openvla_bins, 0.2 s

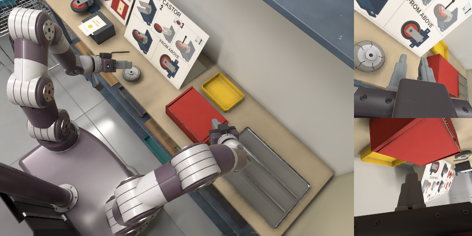R 146 21 984, -19 -48 86, -98 16 -12, 0. L -210 -224 1079, 77 -13 62, 64 26 -73, 24. Base. Camera 1073, 5 -40 -92

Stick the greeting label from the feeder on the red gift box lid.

128 128 128 128 128 128 0 94 100 136 112 134 100 66 128 128 128
